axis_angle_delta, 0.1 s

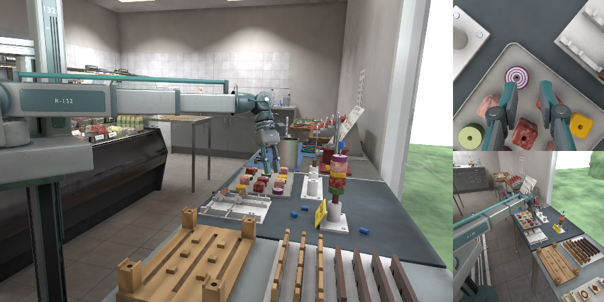R 497 677 908, 36 -11 -93, -31 -95 -1, 24. Base. Camera 1110 -117 1167, -71 67 -20, 68 73 3

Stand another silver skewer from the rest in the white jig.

position: 0.5 -4.1 -0.4; rotation: 0.25 0.66 -0.71 12.7
base: 0.0 0.0 0.0
